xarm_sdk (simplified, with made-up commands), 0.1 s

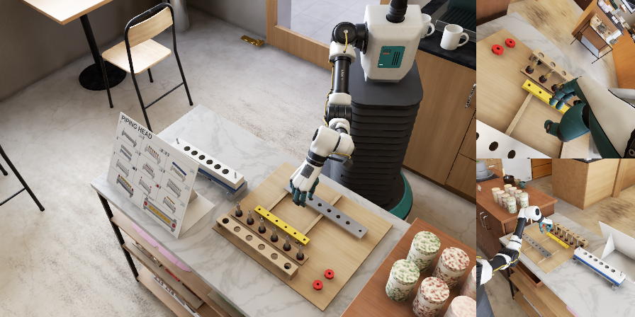R 678 -313 926, 0 -1 -100, 81 -59 0, 27, tips 15 26 124, 23 68 126, 6 68 125, -10 40 66, -22 39 60. Base. Camera 1659 -358 2160, -68 -12 -73, -12 99 -6
arm.set_servo_cartesian([678.1, -312.9, 926.2, 179.9, 0.3, 54.1])
arm.set_gripper_position(242)
arm.move_thumb(15.3, 25.8, 124.3)
arm.move_index(23.3, 68.2, 125.7)
arm.move_middle(6.1, 68.2, 125.3)
arm.move_ring(-9.7, 40.5, 66.2)
arm.move_little(-21.6, 39.3, 59.5)
base.move(0.0, 0.0, 0.0)

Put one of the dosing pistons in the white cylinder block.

arm.set_servo_cartesian([679.1, -312.3, 925.7, 180.0, 0.4, 54.1])
arm.set_gripper_position(245)
arm.move_thumb(15.4, 25.6, 124.3)
arm.move_index(23.3, 68.4, 125.7)
arm.move_middle(6.1, 68.4, 125.6)
arm.move_ring(-9.7, 40.5, 66.3)
arm.move_little(-21.4, 39.3, 59.6)
base.move(19.0, 7.2, -1.8)
